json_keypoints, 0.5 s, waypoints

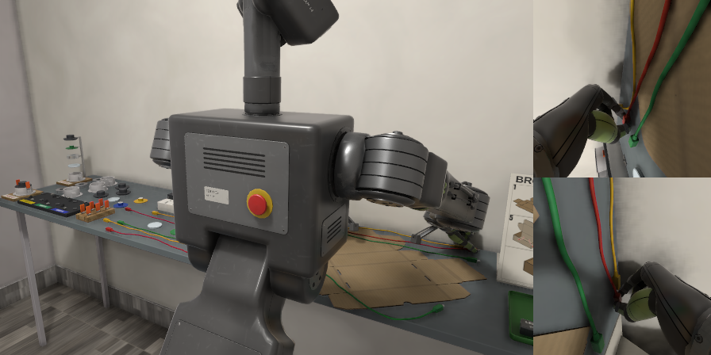R 726 -335 813, 24 -69 -68, 95 31 3, 0, tips 14 36 124, 16 58 126, 6 44 67, -10 40 59, -21 40 54. L 683 172 813, 7 73 -68, -100 7 -2, 0, tips 15 -37 124, 16 -59 126, 7 -44 68, -10 -40 60, -21 -40 55. Base. Camera -558 -353 1339, 83 49 -26, 51 -86 0
{"right": {"points": [697.2, -252.1, 894.3, 716.8, -338.1, 812.4, 735.9, -332.0, 812.9], "thumb": [14.4, 36.2, 124.2], "index": [15.7, 58.0, 126.1], "middle": [6.3, 44.0, 67.1], "ring": [-9.5, 40.0, 59.3], "little": [-21.0, 39.8, 54.0]}, "left": {"points": [675.3, 84.3, 894.2, 673.3, 172.7, 812.5, 693.2, 171.2, 812.8], "thumb": [14.5, -36.9, 124.3], "index": [15.6, -59.3, 126.0], "middle": [6.6, -43.6, 68.3], "ring": [-9.6, -40.1, 60.4], "little": [-20.5, -39.7, 54.6]}, "base": [0.0, 0.0, 0.000]}

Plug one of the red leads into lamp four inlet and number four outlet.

{"right": {"points": [697.0, -252.8, 892.7, 716.1, -338.9, 810.6, 735.3, -332.7, 811.1], "thumb": [16.3, 47.4, 121.0], "index": [17.7, 44.4, 121.5], "middle": [6.4, 45.1, 63.3], "ring": [-10.5, 41.9, 56.6], "little": [-21.1, 40.7, 51.5]}, "left": {"points": [675.2, 84.6, 893.1, 667.4, 173.3, 811.2, 698.6, 171.0, 811.6], "thumb": [15.3, -28.1, 124.4], "index": [15.5, -66.6, 125.6], "middle": [6.6, -43.6, 71.8], "ring": [-9.8, -40.0, 63.6], "little": [-21.0, -38.9, 57.5]}}
